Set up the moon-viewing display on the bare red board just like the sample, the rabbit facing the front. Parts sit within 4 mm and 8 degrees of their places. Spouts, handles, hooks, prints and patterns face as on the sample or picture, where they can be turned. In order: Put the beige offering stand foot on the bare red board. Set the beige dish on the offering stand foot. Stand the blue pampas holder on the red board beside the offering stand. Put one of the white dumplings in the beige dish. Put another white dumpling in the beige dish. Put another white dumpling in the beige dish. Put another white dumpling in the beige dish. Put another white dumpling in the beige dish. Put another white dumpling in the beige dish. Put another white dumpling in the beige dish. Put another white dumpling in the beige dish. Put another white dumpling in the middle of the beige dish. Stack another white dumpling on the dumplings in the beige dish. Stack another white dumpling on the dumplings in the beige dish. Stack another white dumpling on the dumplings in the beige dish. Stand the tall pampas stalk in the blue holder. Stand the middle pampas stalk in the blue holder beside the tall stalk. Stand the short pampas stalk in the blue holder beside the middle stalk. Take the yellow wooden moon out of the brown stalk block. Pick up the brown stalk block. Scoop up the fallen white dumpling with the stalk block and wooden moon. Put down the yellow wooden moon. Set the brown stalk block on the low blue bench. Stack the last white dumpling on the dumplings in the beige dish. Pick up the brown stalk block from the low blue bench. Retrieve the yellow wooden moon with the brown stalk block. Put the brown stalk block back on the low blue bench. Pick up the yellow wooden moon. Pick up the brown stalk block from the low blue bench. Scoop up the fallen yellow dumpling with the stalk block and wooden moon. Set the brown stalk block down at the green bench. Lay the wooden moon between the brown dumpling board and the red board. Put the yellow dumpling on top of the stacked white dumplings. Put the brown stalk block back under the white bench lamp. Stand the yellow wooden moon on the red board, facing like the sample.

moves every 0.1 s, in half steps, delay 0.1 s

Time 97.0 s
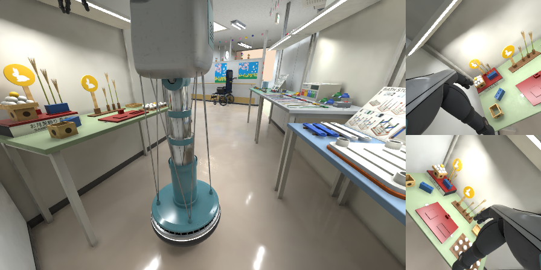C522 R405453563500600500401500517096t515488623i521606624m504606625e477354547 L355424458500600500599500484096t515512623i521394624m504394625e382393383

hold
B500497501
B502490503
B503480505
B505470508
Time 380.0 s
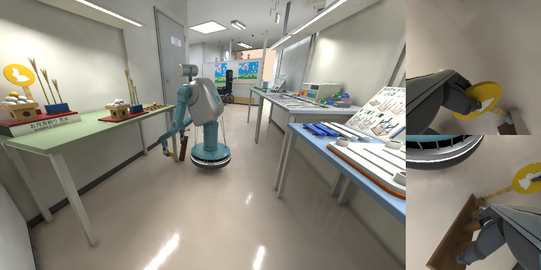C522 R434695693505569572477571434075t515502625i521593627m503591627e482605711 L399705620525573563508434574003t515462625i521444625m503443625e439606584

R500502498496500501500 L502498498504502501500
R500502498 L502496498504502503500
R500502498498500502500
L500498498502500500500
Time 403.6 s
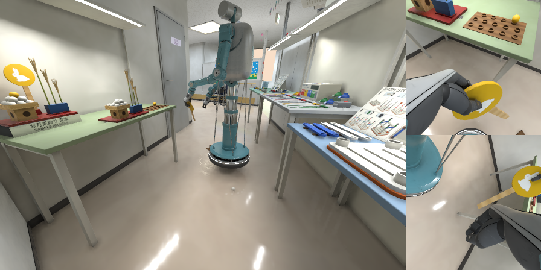C522 R506586691479582554448537423000t514542624i522551625m504551625e579494707 L465564622515576563574449545003t515462624i521444625m504444625e535495563

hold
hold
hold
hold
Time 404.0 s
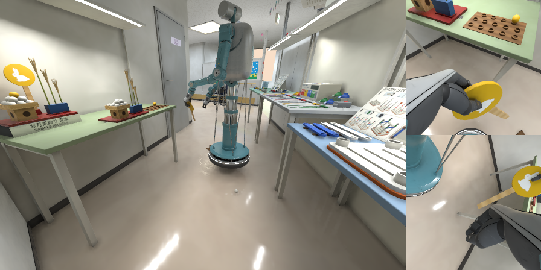C522 R506586691479582554448537423000t514542624i522551625m504551625e579494707 L465564622515576563574449545003t515462624i521444625m504444625e535495563

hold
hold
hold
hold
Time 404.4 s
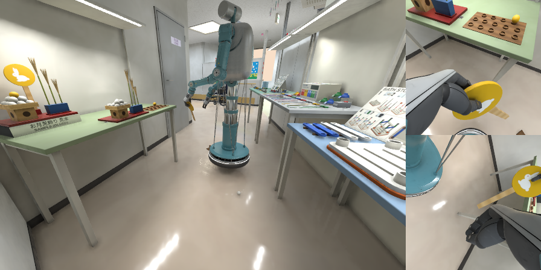C522 R506586691479582554448537423000t514542624i522551625m504551625e579494707 L465564622515576563574449545003t515462624i521444625m504444625e535495563

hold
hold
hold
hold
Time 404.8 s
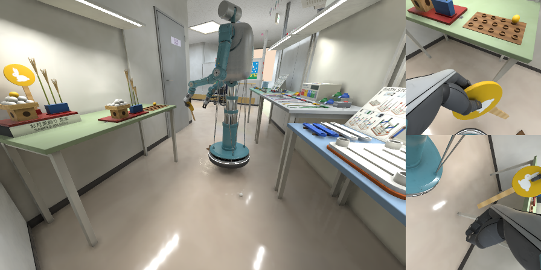C522 R506586691479582554448537423000t514542624i522551625m504551625e579494707 L465564622515576563574449545003t515462624i521444625m504444625e535495563

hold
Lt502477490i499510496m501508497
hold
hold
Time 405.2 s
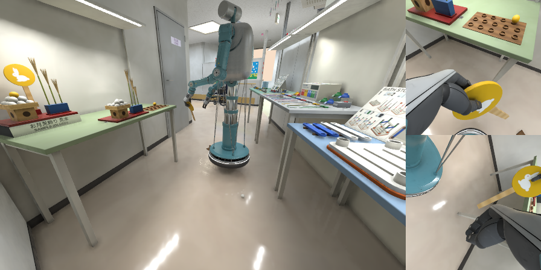C522 R506586691479582554448537423000t514542624i522551625m504551625e579494707 L465564622515576563574449545003t515462624i521444625m504443625e535495563

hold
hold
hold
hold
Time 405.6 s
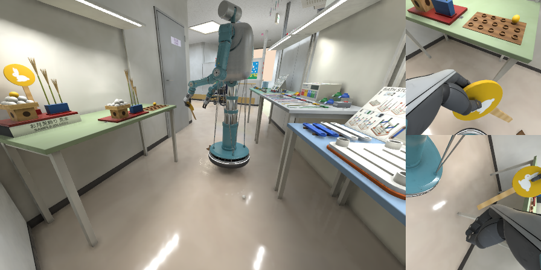C522 R506586691479582554448537423000t514542624i522551625m504551625e579494707 L465564622515576563574449545003t515461624i521443625m504443626e535495563

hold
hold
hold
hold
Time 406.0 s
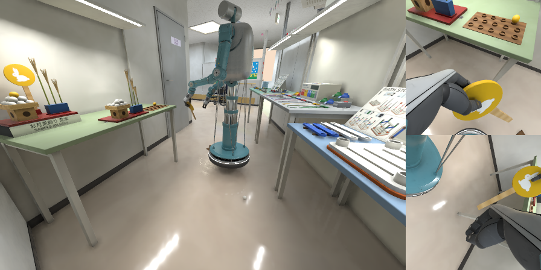C522 R506586691479582554448537423000t514542624i522551625m504551625e579494707 L465564622515576563574449545003t515461624i521443625m504443626e535495563

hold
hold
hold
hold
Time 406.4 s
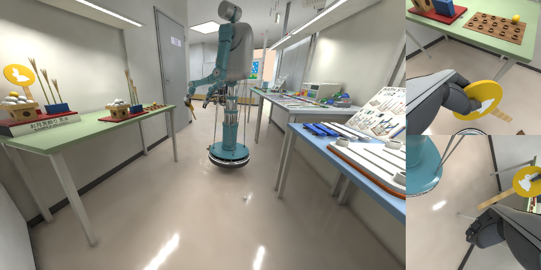C522 R506586691479582554448537423000t514542624i522551625m504551625e579494707 L465564622515576563574449545003t515461624i521443625m504443626e535495563

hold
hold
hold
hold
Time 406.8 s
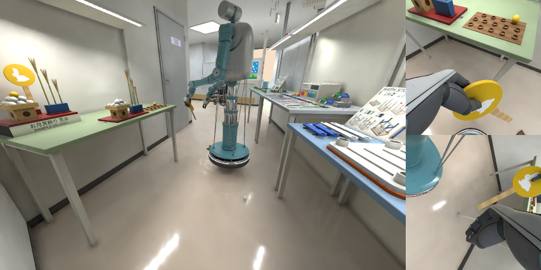C522 R506586691479582554448537423000t514542624i522551625m504551625e579494707 L465564622515576563574449545003t515461624i521443625m504443626e535495563

hold
B500500499
B502498493
B505495484
B508491475
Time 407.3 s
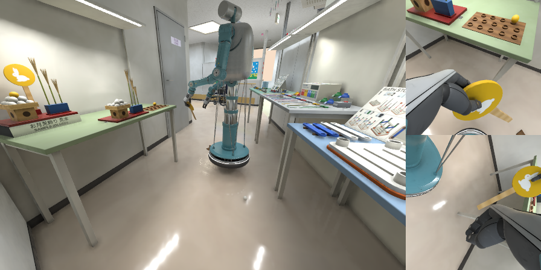C522 R506585692480582554448538424000t514542624i522551625m504551625e579494708 L465564623515576563574449544003t515461624i521443625m504443626e535495564

B511488466
L500500502 B513486458
B515483450
Ri499497499 B517481443
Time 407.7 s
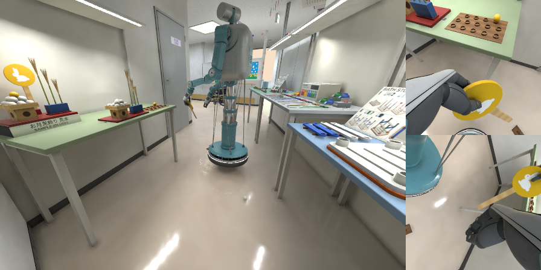C522 R510586705485582556440537429000t514542624i522551625m504551625e585494713 L462564640521576561578449536003t515461624i521443625m504443626e526495575

B518478437
B520476432
Ri500497499 B521475427
Lt501478491m501509495 B522474424
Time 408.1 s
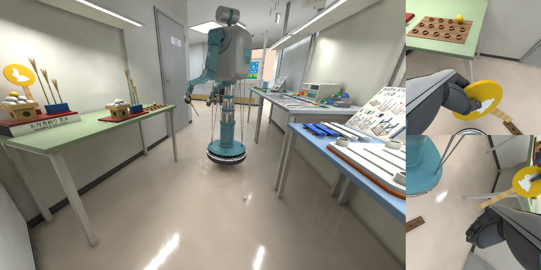C522 R522586727496582558428537442000t514542624i521551625m504551625e596494721 L463564673533576556583449521003t515461624i521443625m504443626e512495596

B523473422
B523472420
B523472419
B523473421
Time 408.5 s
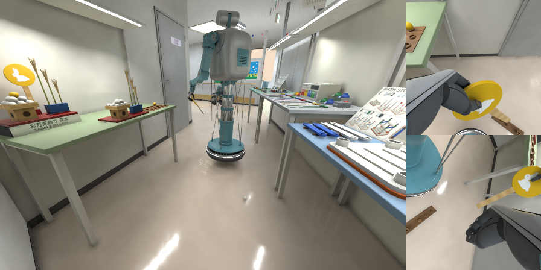C522 R542586752510582557416537461000t514542624i522551625m504551625e613494728 L471564713545576546586449501003t515461624i521443625m505443625e502495627

B523474423
B522474426
B520475429
B519477434
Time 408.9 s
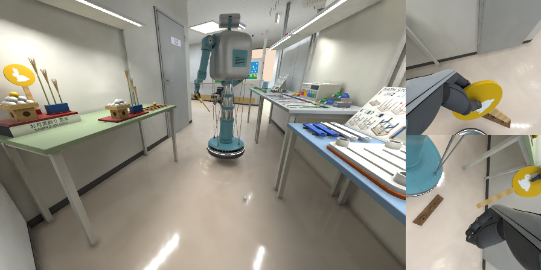C522 R567586771523582553409537482000t514542624i522551625m504551625e630494731 L489564750555576534584449480003t515461624i521443625m505443625e498495659

B518480440
B516483447
B513485455
B511487463
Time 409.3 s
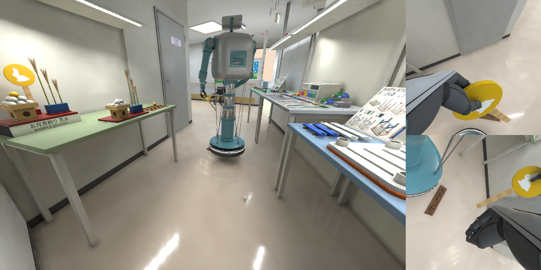C522 R589586781532582548407537499000t514542624i522551625m504551625e644494730 L509564775560576523579449465003t515461624i521443625m505443625e501495684

B509490471
B506493480
B503497489
hold
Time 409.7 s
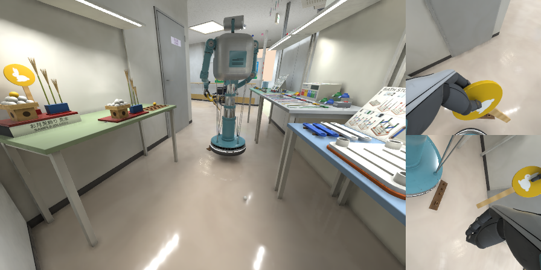C522 R601586785537582544408537508000t514542624i522551625m504551625e651494728 L521564786562577518575449458003t515461624i521443625m505443625e505495696

hold
hold
hold
hold
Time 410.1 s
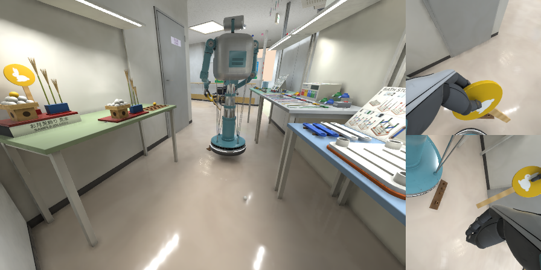C522 R602586784537582544408537508000t514542624i522551625m504551625e652494728 L522564786562576517575449457003t515461624i521443625m505443625e505495697

R496488507499500504500t501499501i500501501m500504501 L502500500502504502500
R494474517496502509500t500479504i502521504m500519504 L506498499503510505500
R491454535493504517500t500459502i501544501m500539503 L512498500505520507500
R488436549491506525500t501451498i500546498m500547499 L518496500506528509500
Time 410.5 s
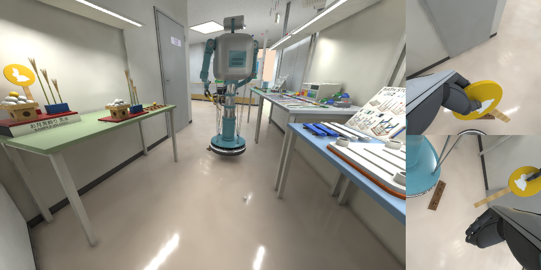C522 R601583786535583543407535508005t514537625i522556627m504557627e653493730 L522564786561577516574451454003t515461624i521443625m505443625e504495697

R484422558488506528500t501464496i498531496 L520496500510532512500
R484416560488506530500i498516496m500519496 L522496500509532514500
R482414562487508532500 L524496501509534514500
R483414564487508532500 L522496500509536514500
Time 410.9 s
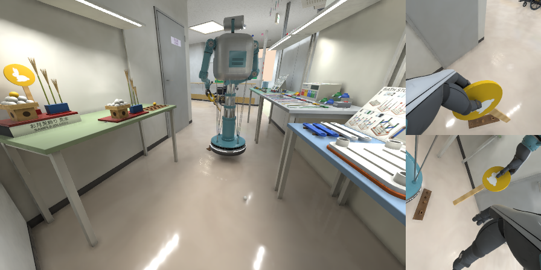C522 R597568797519592535402517510096t515490624i522603625m504603626e661488739 L527564786557582508566460436003t515461624i521443625m505443625e502494697

R483414564487508532500 L522496500510534512500
R482414562487508532500 L522496500510534512500
R482416562487508534500 L523496498509534514500
R483416562485506534500 L523496498509534514500
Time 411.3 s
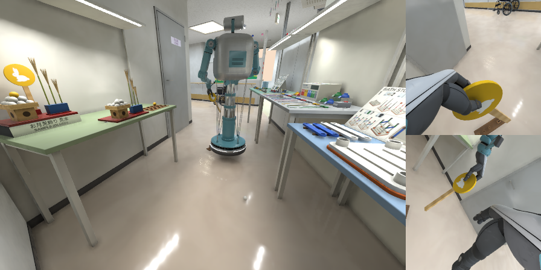C522 R593550810499597526401495516096t515488623i521605625m504607625e666481749 L531563786549587500551471419003t515461624i521443625m505443625e500493699

R482416562485506532500 L525496499509534514500
R482418562487506532500 L525496499510534512500
R482422558488508530500 L523496498508536512500
R485430552488508528500 L523496498507536514500
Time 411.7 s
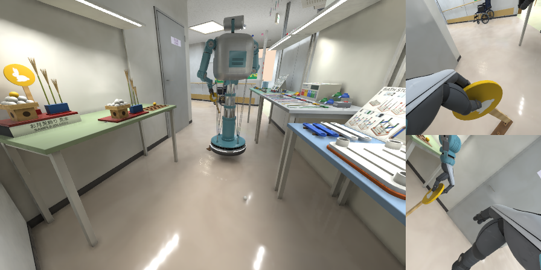C522 R588532823477596517406474522096t515488623i521605625m504607625e665476757 L536563785539592495531482407003t515461624i521443625m505443625e498492700

R488448538492504521500 L525496499510534512500
R493466525495502513500 L525496499510534512500
R496484511 L523494498508536512500
L523494498508536512500e480488527
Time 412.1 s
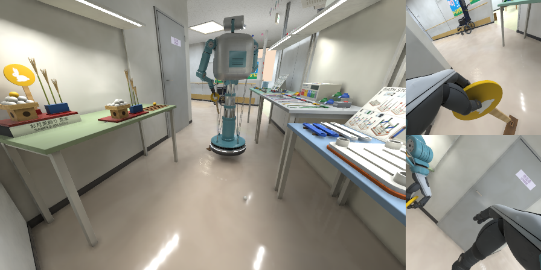C522 R585520831463592512412461527096t515488623i521605625m504607625e661474761 L540562785528596492507490401003t515461624i521443625m505443625e495491704

L523492498508536510500
L521492498506536509500
L520492500507536507500
L520492500507536507500
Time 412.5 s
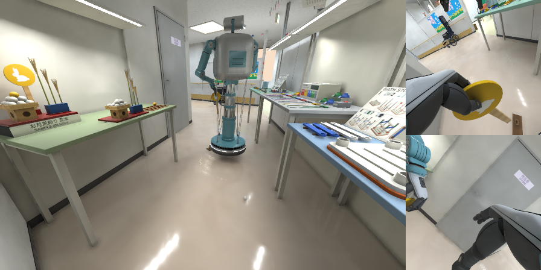C522 R585520832462592512412461527096t515488623i521605625m504607625e660474762 L545561785518598491481495402003t515461624i521443625m505443625e491489709

L521492498507538507500
L521492498507538507500
L518492500505536507500
L518490500505536505500
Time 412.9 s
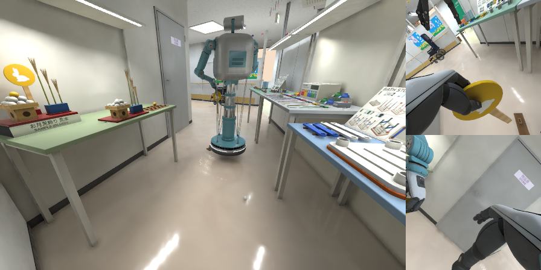C522 R585520832462592512412461527096t515488623i521605625m504607625e660474762 L549559785510599493455498411003t515461624i521443625m505443625e489486715

L518488500505538505500
L516490499505538505500
L516488501504538503500
L516488501504538503500
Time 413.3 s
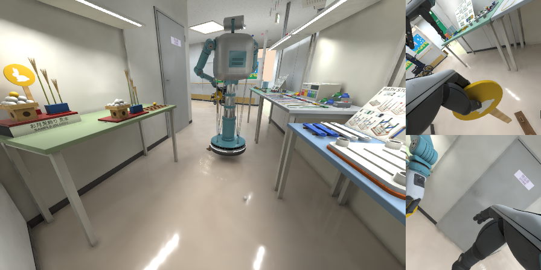C522 R585520832463592512412461527096t515488623i521605624m504607625e660474762 L553557785504600495433499426003t515461624i521443625m505443625e487482723

L516488501504538503500
L518488500504538503500
L516486499502538500500t502478491m500509497
L516484501502538500500
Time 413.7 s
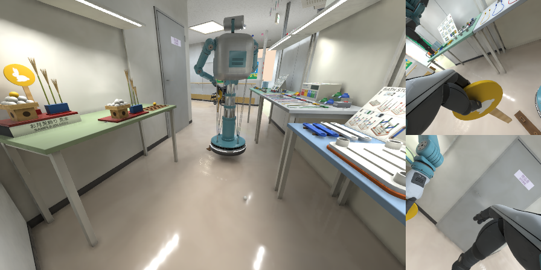C522 R585520832463592512412461527096t515488623i521605624m504607625e660474762 L556555785500600497415499447003t515461624i521443625m505443625e487477731

L514484501502538500500
L516484501502538500500
L514486501502538500500
L514484501500540500500
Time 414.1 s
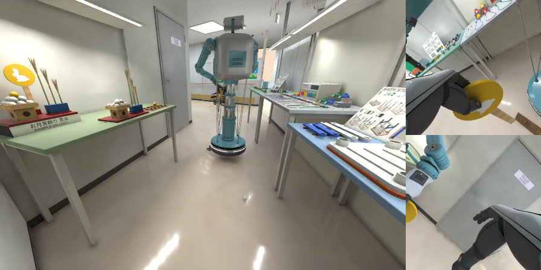C522 R585520832463592512412461527096t515488623i521605624m504607625e660474762 L559552785499600499404499473003t515461624i521443625m505443626e489473737

L512484500500540502500
L513484505500538502500
L514484503500538500500
L514484503500538500500
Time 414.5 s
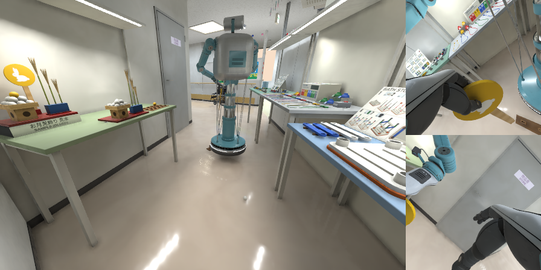C522 R585520832463592512412461527096t515488623i521605625m504607625e660474762 L562549785498600499400498501003t515461624i521443625m505443626e494471743

L512484502500538502500
L512484502500538502500
L512484502498538502500
L512484500498538502500
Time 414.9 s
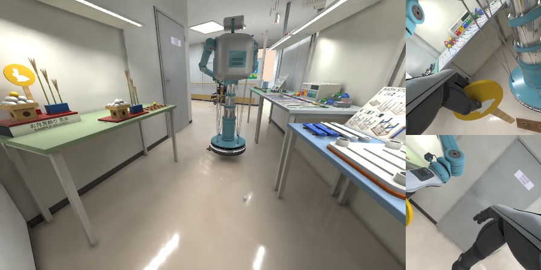C522 R585520832463592512412461527096t515488623i521605624m504607625e660474762 L565545786498600500404498529003t515461624i521443625m505443626e501469748

L514484503500538500500
L514484501500540500500t502479491m500509495
L512484502500540502500
L512484502500538502500
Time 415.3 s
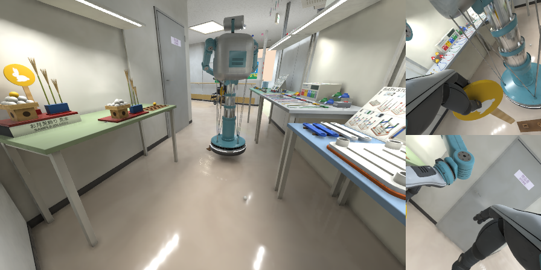C522 R585520832463592512412461527096t515488623i521605624m504607625e660474762 L567542786497600500417498555003t515461624i521443625m505443626e510466752

L514484503500536500500
L512486500500532500500
L508490500500524502500
L506494501500516502500
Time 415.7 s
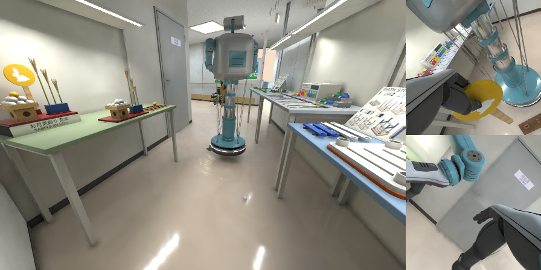C522 R585520832463592512412461527096t515488623i521605625m504607625e660474762 L570539786497600500434498575003t515461624i521443625m505443625e520463756

hold
L500498500500502500500
hold
hold
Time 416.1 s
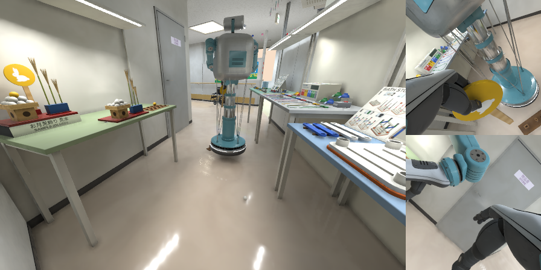C522 R585520832462592512412461527096t515488623i521605625m504607625e660474762 L571538787496600500440498580003t515461624i521443625m505443625e523462756

hold
R500502500 L500504500
R500510500e495518495 L500510500e502512500
R500522500e493534493 L502520500e500530498
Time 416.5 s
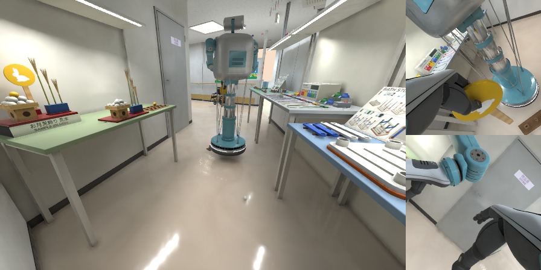C522 R585520832462592512412461527096t515488623i521605625m504607625e660474762 L570538787496600500440498580003t515461624i521443625m505443625e523462756

R500532498e495544493 L500532500e499546496
R500540500e495548495 L500540500e499552496
R500550500e493552496 L500548500e503556496
R500552500e495552497 L500550500e505556497
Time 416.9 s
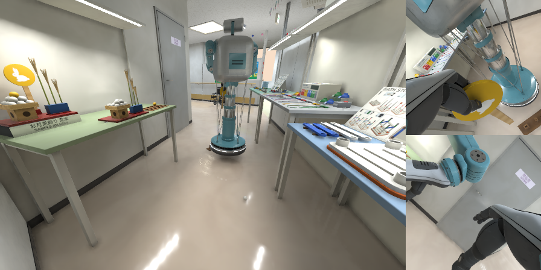C522 R585526831462592512412461527096t515488623i521605624m504607625e659483760 L570544787496600500440498580003t515461624i521443625m505443625e523470755

R500546500e498548498 L500546500e500552498
R500538500e502544500 L502538500e496548501
R500538500e502546500 L500538500500500500500e494548501
R500542500e500546500 L500540500e496550501
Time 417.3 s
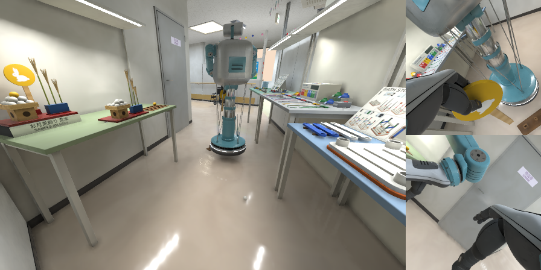C522 R585536831463592512412461527096t515488623i521605625m504607625e658493760 L571554787496600500440498580003t515461624i521443625m505443625e523481755

R500542500e500546500 L500540500e494550501
R500538500e502546500 L500538500e491550502
R500538500e504546501 L500538500e491550502
R500540500e504546503 L500542500e494552501
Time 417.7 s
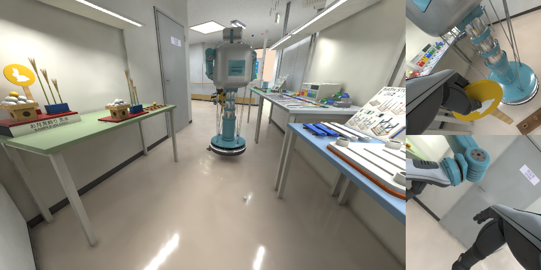C522 R585545831463592512412461527096t515488623i521605624m504607625e658503760 L571563787496600500440498580003t515461624i521443625m505443625e522492755

R500540500e504546503 L500540500e493552503
R500542500e502548500 L500542500e493552503
R500542500e504548501 L500538500e491552502
R500542500e504548503 L500540500e491552502
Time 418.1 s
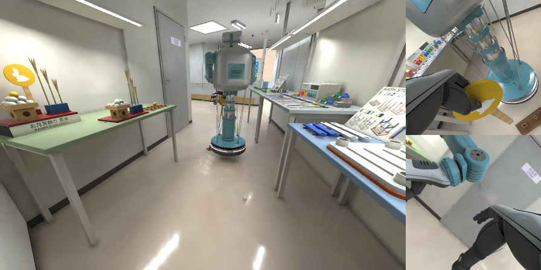C522 R585554831463592512412461527096t515488623i521605624m504607625e659512760 L571572787496600500440498580003t515461624i521443625m505443625e520503755

R500540500e504546503 L500540500e493552503
R500540500e504546501 L500540500e493552503
R500540500e504546501 L500540500e493552503
R500540500e504546501 L500540500e493552503
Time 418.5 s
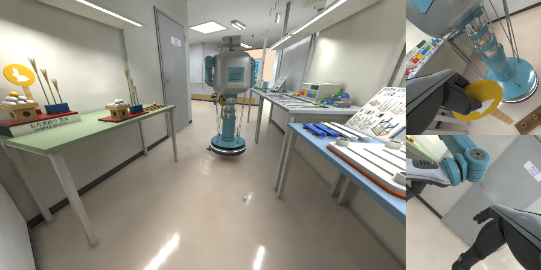C522 R585562831462592512412461527096t515488623i521605624m504607625e660522760 L571580787496600500440498580003t515461624i521443625m505443625e519514756

R500538500e504546503 L500540500e493552503
R500538500e505546503 L500540500e494554501
R500536500e507546504 L500536500e491554502
R500528500e509544504 L500526500e489552504
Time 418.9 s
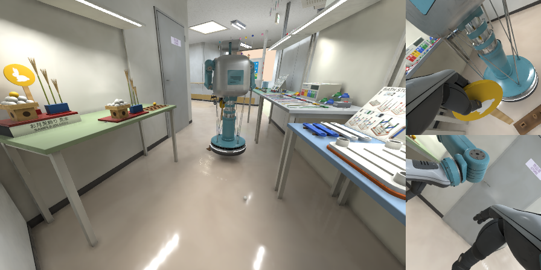C522 R585571831462592512412461527096t515488623i521605624m504607625e660532761 L571589787496600500440498580003t515461624i521443625m505443625e517525756

R500516500e505530503 L500516502e492536500
Le498516500
L500500500
R500500500 L500500498
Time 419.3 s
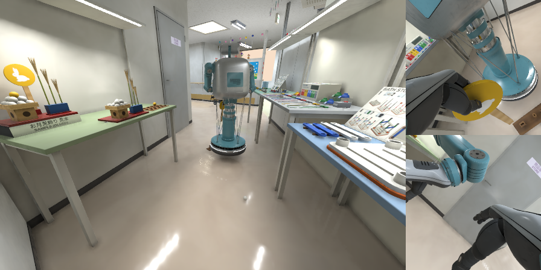C522 R585575831463592512412461527096t515488623i521605625m504607625e662539761 L571593787496600500440498580003t515461624i521443625m505443625e516533757

hold
hold
hold
R500506500 L500506500
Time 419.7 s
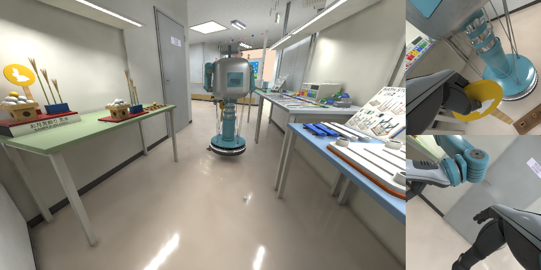C522 R585575831462592512412461527096t515488623i521605624m504607625e662538761 L571593787496600500440498580003t515461624i521443625m505443625e516533756

R500518500e500516500 L500516500e502518498
R500530500e502530500 L500526498e498536500
R500540500e505542503 L500536498e496550501
R500544500e505546503 L500544500e495552503
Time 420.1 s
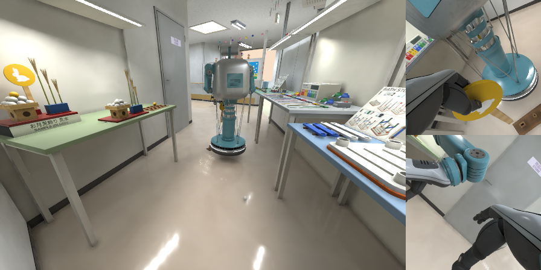C522 R585579831462592512412461527096t515488623i521605624m504607625e662542761 L571597786496600500440498580003t515461624i521443625m505443625e516536756

R500554500498500500500e502548502 L500554500498500500500e497554504
R500552500e504548503 L500552500e497554504
R500548500e505548503 L500548500e495554505
R500544500e507546504 L500544500e493554505
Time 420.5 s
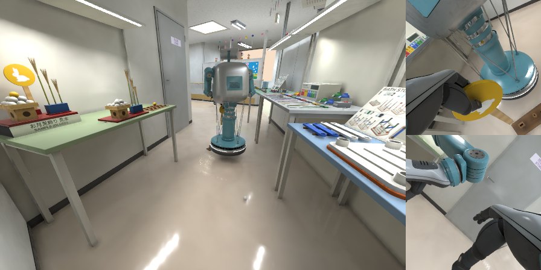C522 R585590831463592511412461528096t515488623i521605625m504607625e662551762 L571608786497600499440499580003t515461624i521443625m505443625e515548757

R500546500e507546504 L500544500e493552505
R500546500e507546504 L500544500e493552505
R500542500e507546504 L498542500e491552506
R500542500e507546504 L500542500e491552506
